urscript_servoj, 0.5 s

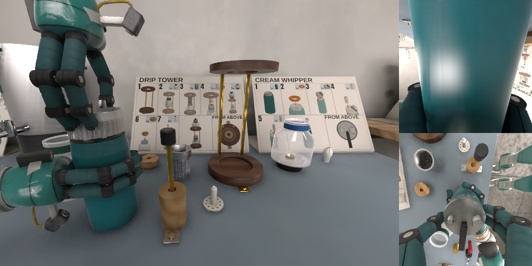R joints 116 23 -70 83 95 -95 -93, 441 98 192, 0 0 -100, -100 2 0, 65, tips 0 -44 145, 12 38 146, -12 39 146. L joints 88 68 -113 113 74 45 -98, 458 61 100, 37 -93 -1, 93 37 1, 32, tips 0 27 144, 12 -22 144, -12 -22 144. Torso joints 429. Base. Head -10 17. Camera 194 -16 229, 94 -17 -30, -17 -98 0
servoj([2.0211, 0.4016, -1.2219, 1.4565, 1.6650, -1.6612, -1.6245]) # right
rq_move(123) # right
set_thumb([0.000, -0.044, 0.145]) # right
set_index([0.012, 0.038, 0.146]) # right
set_middle([-0.012, 0.039, 0.146]) # right
servoj([1.5433, 1.1928, -1.9757, 1.9641, 1.2949, 0.7840, -1.7048]) # left
rq_move(190) # left
set_thumb([0.000, 0.027, 0.144]) # left
set_index([0.012, -0.022, 0.144]) # left
set_middle([-0.012, -0.022, 0.144]) # left
set_torso([0.429])
set_base([0.000, 0.000, 0.0000])
set_head([-0.1755, 0.3013])

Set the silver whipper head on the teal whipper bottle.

servoj([2.0262, 0.3910, -1.2249, 1.4492, 1.6630, -1.6625, -0.8537]) # right
rq_move(153) # right
set_thumb([0.000, -0.018, 0.140]) # right
set_index([0.012, 0.016, 0.142]) # right
set_middle([-0.012, 0.016, 0.142]) # right
servoj([1.5446, 1.1923, -1.9760, 1.9632, 1.2946, 0.7829, -1.7017]) # left
rq_move(221) # left
set_thumb([0.000, 0.004, 0.136]) # left
set_index([0.012, -0.015, 0.143]) # left
set_middle([-0.012, -0.012, 0.143]) # left
set_head([-0.1767, 0.3010])
